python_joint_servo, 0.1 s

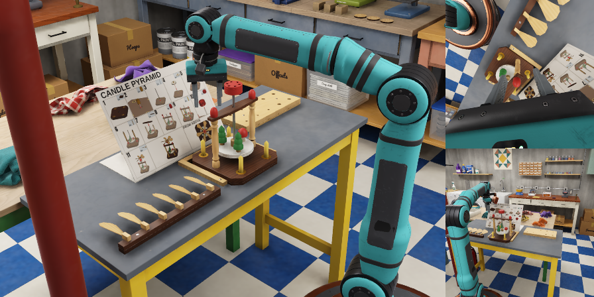R joints -15 -7 91 -1 95 56, 560 129 270, 2 -2 -100, 66 75 0, 55. Base. Camera -463 1129 904, 61 -63 -48, -73 -68 -3
arm.servo_j([-0.262, -0.126, 1.596, -0.020, 1.658, 0.984])
arm.gripper.move(0.055)
base.move(0.000, 0.000, 0.000)

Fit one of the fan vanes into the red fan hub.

arm.servo_j([-0.371, -0.121, 1.639, -0.015, 1.605, 0.989])
arm.gripper.move(0.052)
